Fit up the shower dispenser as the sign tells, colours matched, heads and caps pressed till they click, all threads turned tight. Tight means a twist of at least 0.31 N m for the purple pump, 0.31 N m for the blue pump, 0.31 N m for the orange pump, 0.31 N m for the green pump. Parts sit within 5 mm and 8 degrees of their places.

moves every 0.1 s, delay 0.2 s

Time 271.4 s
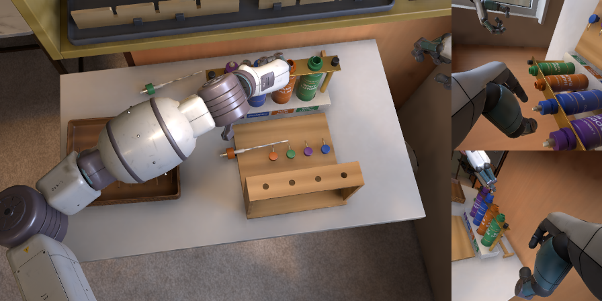C570 R625728388476595520428469562028t524524633i525591635m509554593e694673257 L524728390492565576401501488024t522473654i522410655m508446592e405702289

L490508479496520498500
L489508480496519498500
L489510481496519498500
L489512481495520498500
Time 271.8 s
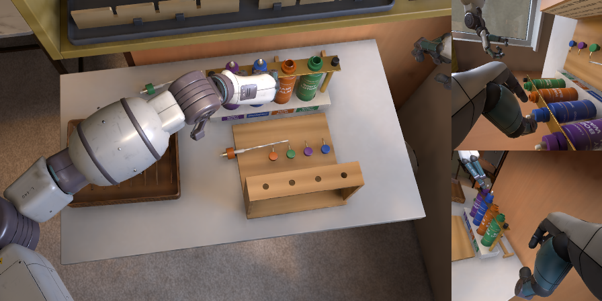C570 R625728388476595520428469561028t524524633i525591635m509554593e694673257 L521730382514568572401503516024t522473654i522410655m508446592e396697283

L489515482495520498500
L489516483496520498500e499519492
L488519484496520498500
L488521485496520498500
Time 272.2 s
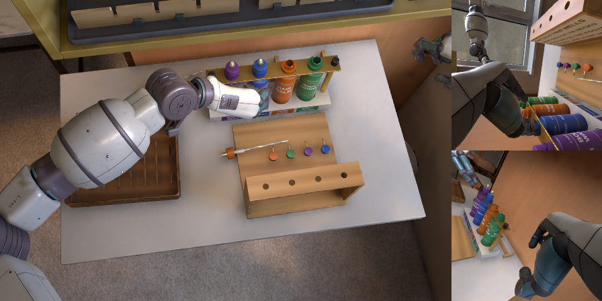C570 R625728388476595520428469562028t524524633i525591635m509554593e694673257 L517735374534571562409508541024t521473654i522410655m508446592e394704278

L487527485496520498500
L486531487496520499500
L485535489495520499500e511517504
L484538491495520499500e514515508
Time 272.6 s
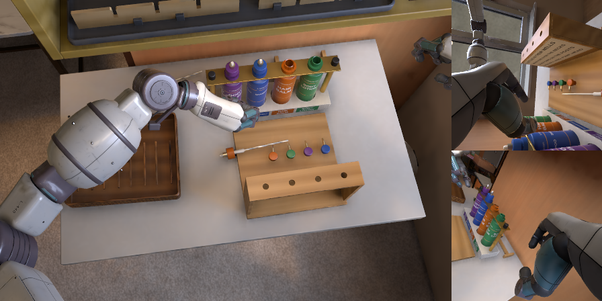C570 R625728388476595520428469562028t524524633i525591635m509554593e694673257 L513744367551572547424512564024t521473654i522410655m508446592e396712277

L484541492495520499500e517515509
L484541493496520499500e520514511
L485541493496520499500e523513513
L485542492496519499500e524512514
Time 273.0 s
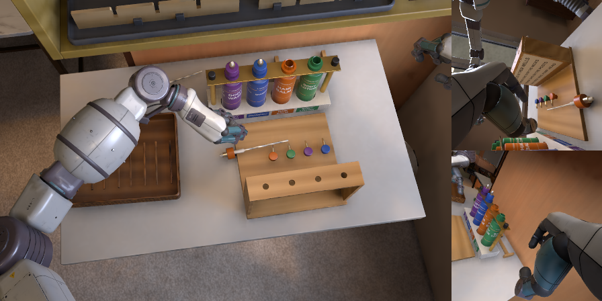C570 R625728388476595520428469562028t524524633i525591635m509554593e694673257 L508757363562573530442517579024t522473654i522410655m508446592e400717279

L485541492496519500500
L485538493496518500500
L489530494497514500500
L493520496498509501500
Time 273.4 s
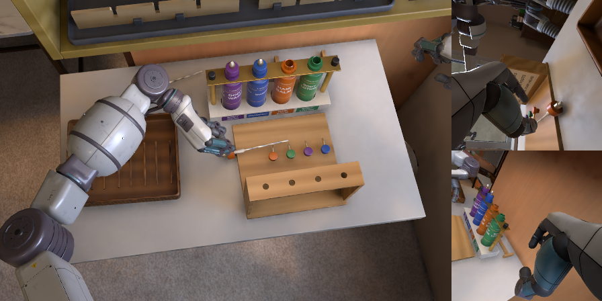C570 R625728388476595520428469562028t524524633i525591635m509554593e694673257 L502773359569572509465523591024t522473654i522410655m508446592e409722284

L496510498499505501500
L499505499
L500502499
hold
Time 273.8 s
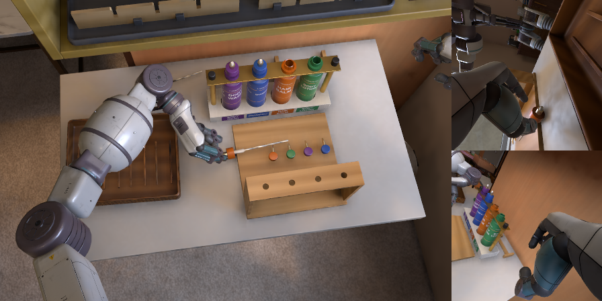C570 R625728388476595520428469562028t524524633i525591635m509554593e694673257 L498781357570571497479526594024t522473654i522410655m508446592e416725287

hold
hold
L505504499500500501500
L510508498
L514513498499500501500e508503504
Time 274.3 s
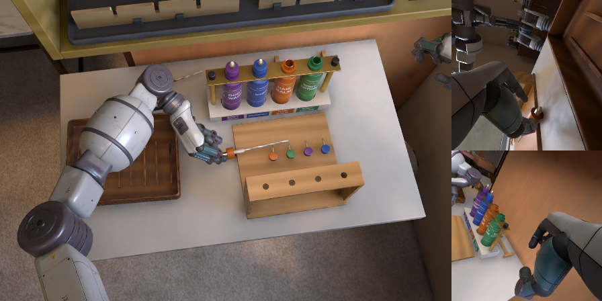C570 R625728388476595520428469562028t524524633i525591635m509554593e694673257 L498782357570572496479526594024t522473654i522410655m508446592e416725287

L513514499
L512512499500500501500
L509509499
L505504499
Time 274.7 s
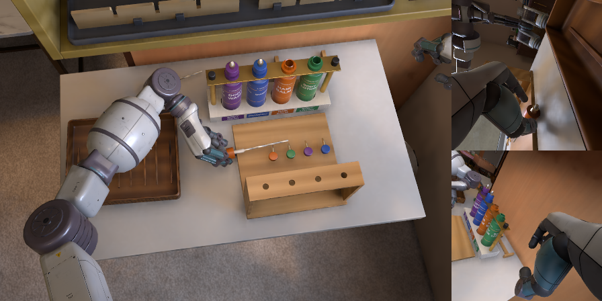C570 R625728388476595520428469562028t524524633i525591635m509554593e694673257 L503786356569572495479526594024t521473654i522410655m508446592e419726289

L501502500
Lt501501500
L500501500
Li500501499
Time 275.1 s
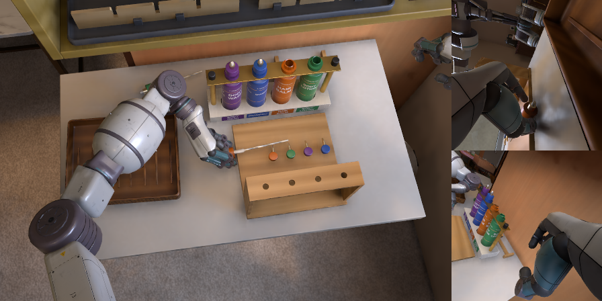C570 R625728388476595520428469562028t524524633i525591635m509554593e694673257 L505788356568573496478526594024t520472653i522410655m508446592e420728289

Lt501497500i501506499
Lt501495500i501507500
Li500504500
Lt501496500i500505500
Lt501496500i501505500
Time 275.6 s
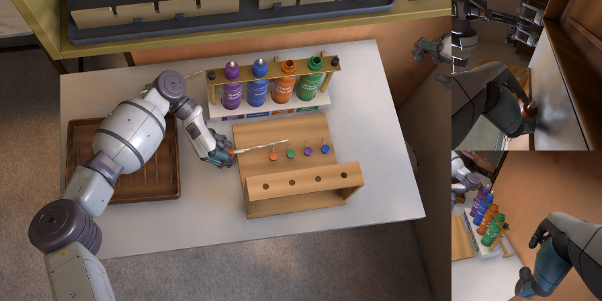C570 R625728388476595520428469562028t524524633i525591635m509554593e694673257 L505788356568573496478526594019t520470653i523415655m508446592e420728289

Lt501498500i500503500
Lt501492498i501507498m500500498
Lt501491498i501508498m500500496
Lt501493498i501506498
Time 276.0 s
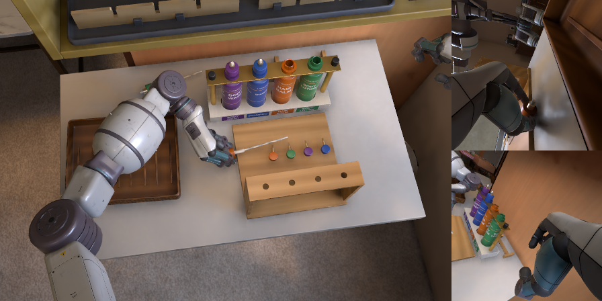C570 R625728388476595520428469562028t524524633i525591635m509554593e694673257 L505788356568573496478526594015t521468653i523418655m508446592e420728289

Lm500500496
Lm500500496
Lt501494499m500500496
Lm500500496
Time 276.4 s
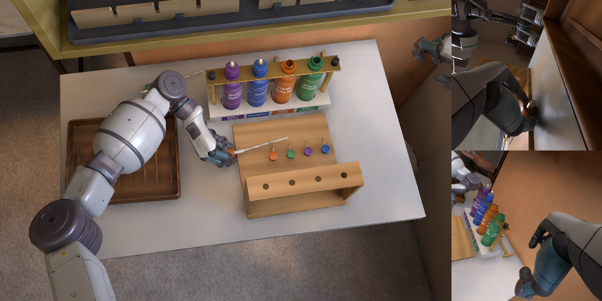C570 R625728388476595520428469562028t524524633i525591635m509554593e694673257 L505789356568573496478526594014t521467653i523418654m509446587e420728289

L500499500
L500495500m500500496
L500489500
L500482500
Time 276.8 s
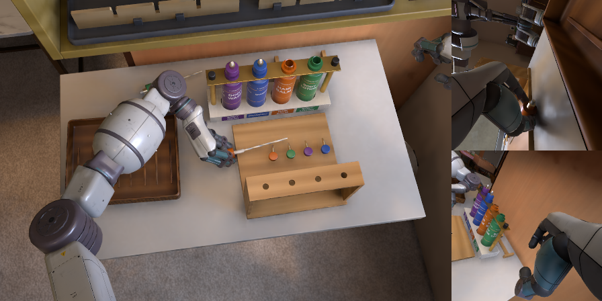C570 R625728388476595520428469562028t524524633i525591635m509554593e694673257 L505788356568573496478526594015t521467653i523418654m509446583e420728289

L500478500m500499498
L500480500e494490501
L500485500
L500492500
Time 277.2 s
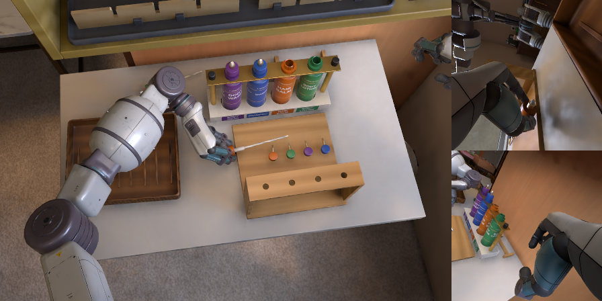C570 R625728388476595520428469562028t524524633i525591635m509554593e694673257 L505782356568573496478526594015t521467653i523418654m509445580e418726289

L500497500
hold
hold
L502493502498498500500
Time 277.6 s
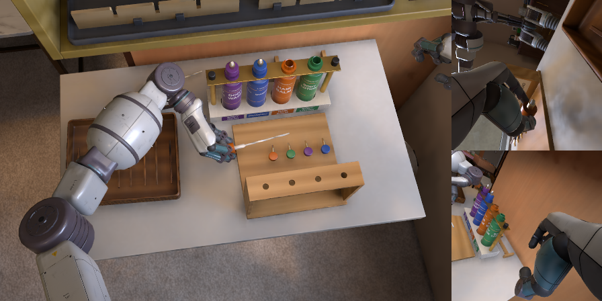C570 R625728388476595520428469562028t524524633i525591635m509554593e694673257 L505778356568573496478526594015t521467653i523418654m509445579e417724289

L505484503495496502500
L509471506491493504500
L512462508488491505500e501484509
L515455509486489506500e501481510
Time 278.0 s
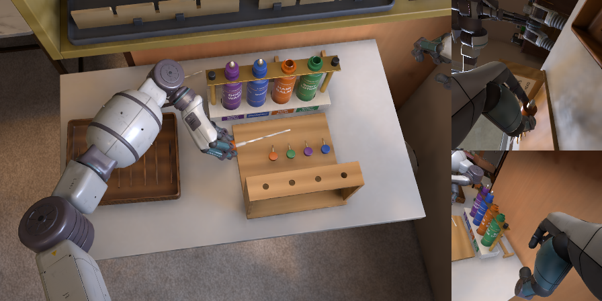C570 R625728388476595520428469562028t524524633i525591635m509554593e694673257 L507772357567574495473531591015t521467653i523418654m509445579e417722290

L515453510486488506500t501493499i501507499m500499500e501481510
L515453509485488506500t500491498i501508498e502482509
L514455510485488505500t500489498i501510498e502482508
L514454510485488505500t501488497i502512497e502481508
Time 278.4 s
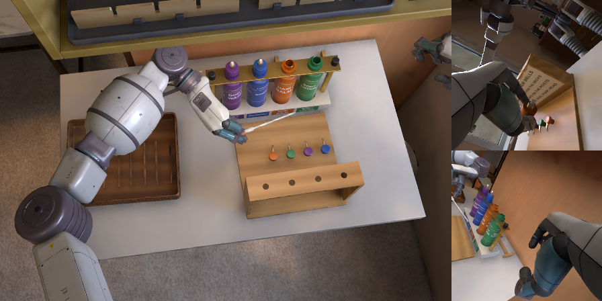C570 R625728388476595520428469562028t524524633i525591635m509554593e694673257 L513754360561579490455545578015t521467653i523418655m509444579e418714294

L514455510485488506500t501486497i502513497e502481508
L514454510485488506500t502488497i502511497
L514455511486487505500t502487497i502513497e505491506
L514457512486487505500t502485496i502515496e506491506
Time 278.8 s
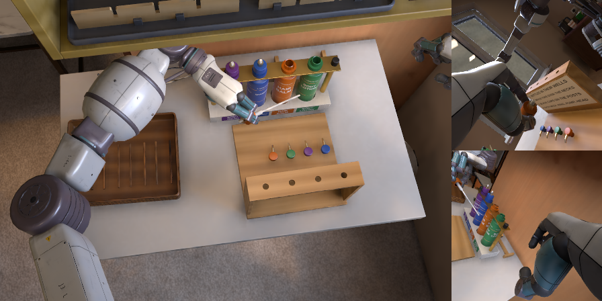C570 R625728388476595520428469562028t524524633i525591635m509554593e694673257 L517738364557581483441553561015t521466653i523419655m509444579e419708297

L514460512486488506500e507488508
L515463514485488506500e510491509
L515467516485488506500e513493509
L515471518485488506500e513488509
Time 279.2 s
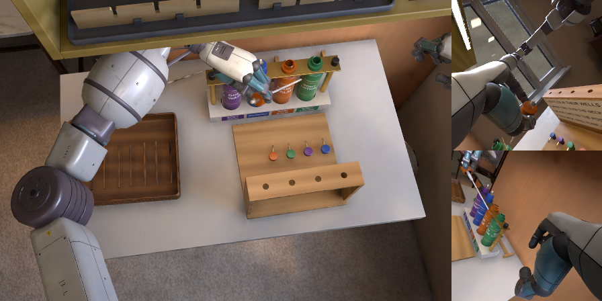C570 R625728388476595520428469562028t524524633i525591635m509554593e694673257 L523721368553582476428558538014t521466653i523419654m509444579e421703300

L515474519486488506500e511483509
L515479519486487506500e512486509
L515480520486487506500e516493509
L515481521486488506500e518492509
